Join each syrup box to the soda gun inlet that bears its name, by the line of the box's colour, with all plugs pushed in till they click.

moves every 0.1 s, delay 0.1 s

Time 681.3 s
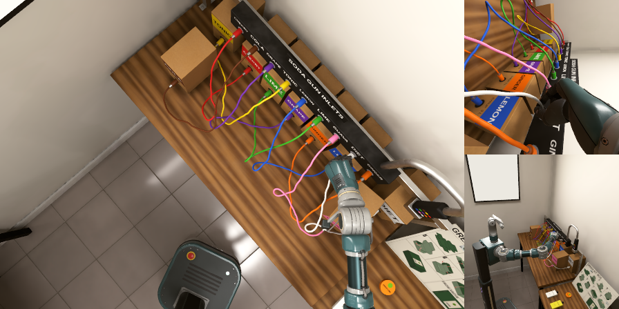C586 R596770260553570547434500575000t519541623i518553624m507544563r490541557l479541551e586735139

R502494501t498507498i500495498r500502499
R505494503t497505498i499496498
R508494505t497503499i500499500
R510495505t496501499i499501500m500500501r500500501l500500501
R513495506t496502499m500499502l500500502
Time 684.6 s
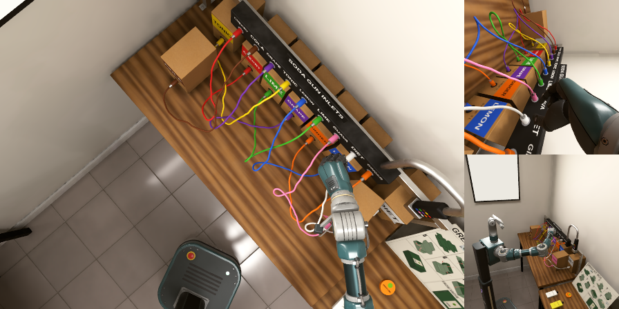C586 R588756259554569548434499575015t515526625i515568625m506543574r490540566l479539559e586729138

hold
R498498499
hold
hold
hold
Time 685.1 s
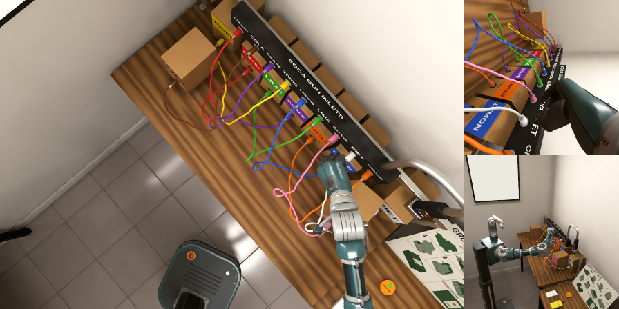C586 R587756259554570548434499575015t515526625i515568625m506543574r490540566l479539559e585728138

R491492492t500497500i500503500e501493495
R482484482t500491500i500509500
R475477468500501499500t500489500i500511500
R473476457499502500500
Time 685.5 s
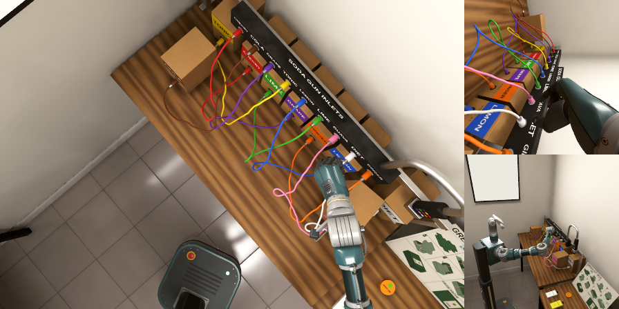C586 R583752255554569548434499575023t515521625i516573625m506543574r490540566l479539559e586726135

R475478449499503500500
R478482446500503500500e510493460
R480486444500503500500e509496459
R481487444499503500500e507498460
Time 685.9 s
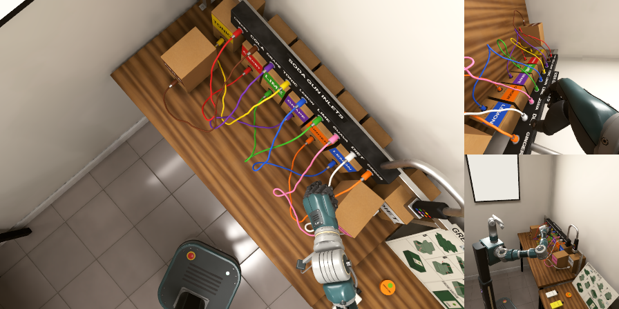C586 R574743234556569546437499578031t515515625i515579625m506543574r490540566l479539559e590722121

R481487445499503500500e505500463
R482487449499503500500e503500466
R485489460
R489493472499502500500
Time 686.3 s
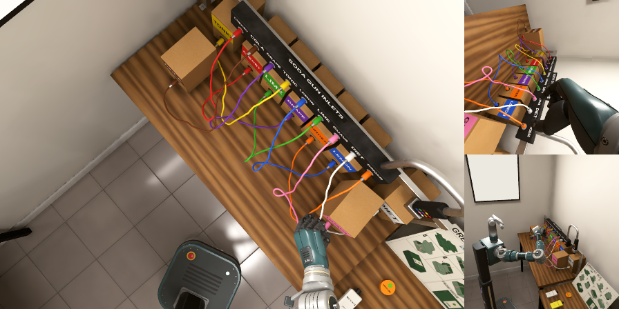C586 R566738211558569544440499580032t515515625i515579625m506543574r490540566l479539559e592721103

R494496486
R497498495
hold
R498500499
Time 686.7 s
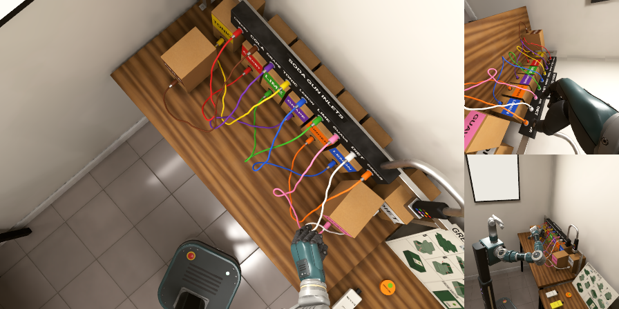C586 R565737208558569543441500581032t515515625i515579625m506543574r490540566l479539559e592722101

hold
hold
hold
hold
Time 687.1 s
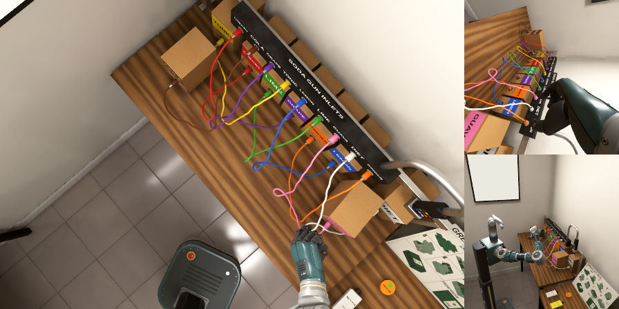C586 R565737208558569543441500581032t515515625i515579625m506543574r490540566l479539559e592722101

hold
hold
hold
hold
